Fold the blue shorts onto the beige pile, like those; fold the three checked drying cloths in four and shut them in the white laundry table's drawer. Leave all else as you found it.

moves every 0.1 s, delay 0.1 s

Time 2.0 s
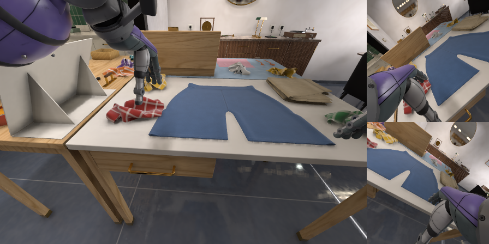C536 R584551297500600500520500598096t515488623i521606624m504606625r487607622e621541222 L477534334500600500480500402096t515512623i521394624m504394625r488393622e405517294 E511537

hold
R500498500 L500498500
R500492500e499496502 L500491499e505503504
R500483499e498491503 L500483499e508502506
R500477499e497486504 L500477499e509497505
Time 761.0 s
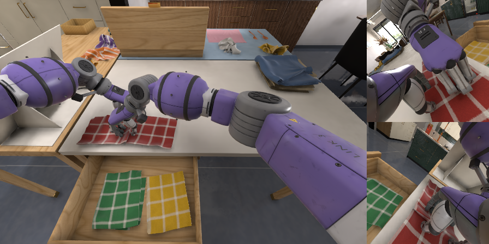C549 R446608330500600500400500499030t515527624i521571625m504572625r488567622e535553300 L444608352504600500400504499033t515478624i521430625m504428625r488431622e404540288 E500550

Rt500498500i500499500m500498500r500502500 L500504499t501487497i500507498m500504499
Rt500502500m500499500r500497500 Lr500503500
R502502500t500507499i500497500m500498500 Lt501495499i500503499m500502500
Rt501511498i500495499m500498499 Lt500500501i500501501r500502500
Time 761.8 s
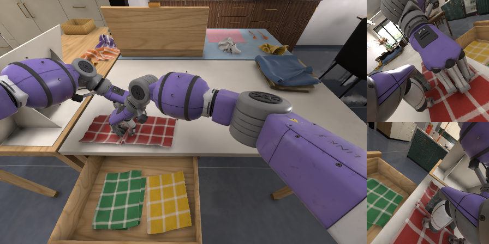C549 R446609330500600500400500499017t516536622i521566624m504568624r488566622e536553300 L444608352504600500400504499018t516467623i521436625m504432624r488436622e403541287 E500550

Rt499499500 Lt500503501i500500501
Rt499497501i500500501r500498500 Lr500502500
Rm500500501
Rt500497501 Li500501500
Rr500499500
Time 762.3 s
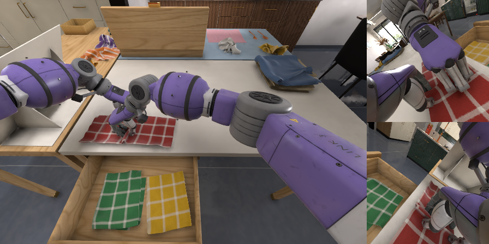C549 R446608330500600500400500499018t515534623i521566625m504567625r488563622e536553300 L444608352504600500400504499018t516468623i521436625m504433625r488439622e403541287 E500550

Rm500499500r500499500 Lt499503501
hold
Rt500498500
Rt500497501r500501500 Li500499500r499498500
R500502501500500500500r500502500 Li500501500r500497500
Rt500503500i500498500m500499500r500499500 Lt500499500i500503499m500501500r500501500
Rt500508498i500495499m500498499 Lt500494499i500506498m500502499
Rt500509497m500497499 Lt500493498i500506498m500503499
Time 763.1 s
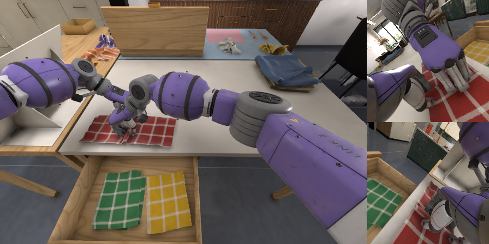C549 R446608330499600500400499499019t516532624i521565625m504566625r488563622e536553300 L444608352504600500400504499018t515468623i521437625m504434625r488438622e403541287 E500550

Rt501509497i500494498m500497499r500498500 Lt501492498i500506498
Rt501506498i500495499 Lt501492498m500502500
Lr500501500
Rm500499500 Li500504499m500501500
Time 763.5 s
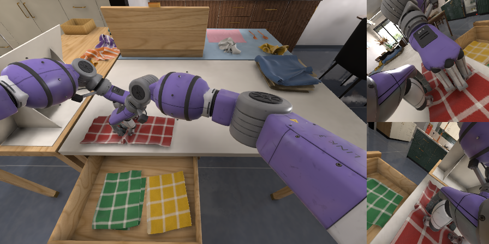C549 R446609330499600500400499499007t516540621i521561624m504563624r488560622e536553299 L444608352504600500400504499008t516462622i521441624m504437624r488440622e403541287 E500550

Rt500504499m500498500r500499500 Lt500497499i499504499m500501500r500502500
Ri500497499
Ri500496499 Lt500497499i500505499m500501500
Rr500499500 L499502500500500499500
Rt500504499 Lm500501500
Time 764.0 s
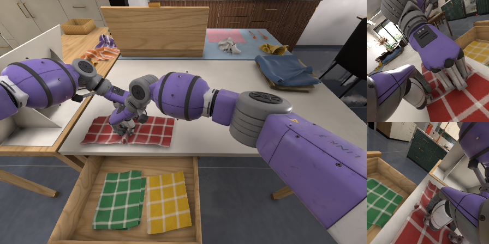C549 R446608330499600500400499499005t516541621i521560624m504562624r488559622e536553300 L444609352504600500400504499005t516460622i521442624m504438624r488442622e403541287 E500550

Rm500498500 Lt500496499m500501500r500501500
R500501500500500501500i500496499
Rr500499500 Lm500501500
Rt500505499i500495499 Li499505499
